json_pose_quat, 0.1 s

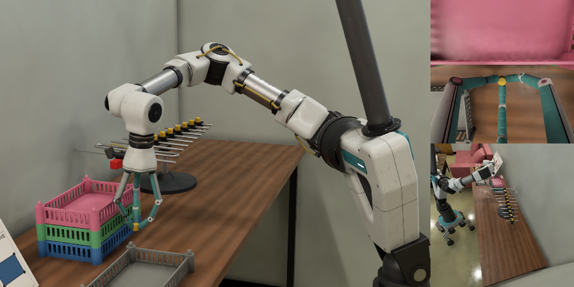R 638 -181 58, 9 -5 -99, -86 -50 -5, 12, tips 0 -13 198, 11 6 198, -10 6 198. Base. Camera 723 1166 597, -20 -95 -24, -98 21 0
{"arm": {"position": [0.638, -0.181, 0.058], "rotation": [0.000, -0.865, 0.499, -0.052], "gripper": 0.012, "thumb": [0.000, -0.013, 0.198], "index": [0.011, 0.006, 0.198], "middle": [-0.010, 0.006, 0.198]}, "base": [0.000, 0.000, 0.000]}

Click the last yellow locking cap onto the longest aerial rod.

{"arm": {"position": [0.607, -0.215, 0.117], "rotation": [-0.001, -0.865, 0.499, -0.048], "gripper": 0.000, "thumb": [0.000, -0.002, 0.194], "index": [-0.005, -0.003, 0.191], "middle": [0.005, -0.003, 0.191]}}
